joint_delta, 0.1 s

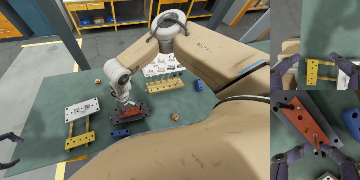R joints 94 -1 -114 103 -65 -3 63, 304 -61 106, 2 1 -100, -64 77 0, 19, tips 0 -18 146, 0 17 146. L joints 111 71 -118 123 -79 1 -40, 288 420 172, 0 0 -100, 100 0 0, 59, tips 0 38 146, 0 -38 146. Torso joints 615. Base. Head -24 56. Camera 81 -27 632, 51 -23 -83, -41 -91 0

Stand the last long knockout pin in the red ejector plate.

R517506515516488514510500t500500500i500500500 L500500500500500500500499t500501500i500500500 B500500500
